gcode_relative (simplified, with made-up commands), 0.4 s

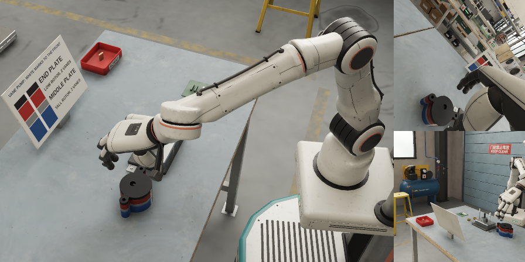R 656 211 140, -5 -20 -98, 96 -27 1, 104, tips 22 4 177, 33 129 178, 9 129 178, -14 57 94, -30 56 85. Base. Camera 479 975 1097, 2 -69 -72, -100 -7 4

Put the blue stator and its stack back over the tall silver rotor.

G91 G1 X0.5 Y1.4 Z-31.2 A-0.2 B0.1 C-0.1 S104.3
